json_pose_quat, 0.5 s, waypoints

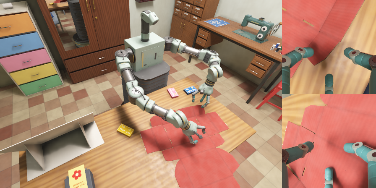R 726 -55 30, 31 57 -76, -34 -68 -65, 65, tips 0 -41 146, 33 21 146, -35 20 146. L 563 122 73, 8 -31 -95, -72 -68 16, 66, tips 0 41 146, 36 -21 147, -36 -21 147. Base. Camera 942 -610 876, -59 37 -71, 53 85 1
{"right": {"position": [0.726, -0.055, 0.030], "rotation": [0.337, -0.911, 0.220, -0.090], "gripper": 0.065, "thumb": [0.000, -0.041, 0.146], "index": [0.033, 0.021, 0.146], "middle": [-0.035, 0.020, 0.146]}, "left": {"position": [0.563, 0.122, 0.073], "rotation": [0.128, 0.911, -0.380, 0.098], "gripper": 0.066, "thumb": [0.000, 0.041, 0.146], "index": [0.036, -0.021, 0.147], "middle": [-0.036, -0.021, 0.147]}, "base": [0.000, 0.000, 0.000]}

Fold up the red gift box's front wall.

{"right": {"position": [0.721, -0.054, 0.010], "rotation": [0.333, -0.914, 0.215, -0.082], "gripper": 0.101, "thumb": [0.000, -0.041, 0.147], "index": [0.044, 0.035, 0.148], "middle": [-0.062, 0.045, 0.145]}, "left": {"position": [0.531, 0.046, 0.097], "rotation": [0.276, 0.875, -0.320, 0.236], "index": [0.036, -0.021, 0.146], "middle": [-0.036, -0.020, 0.147]}}
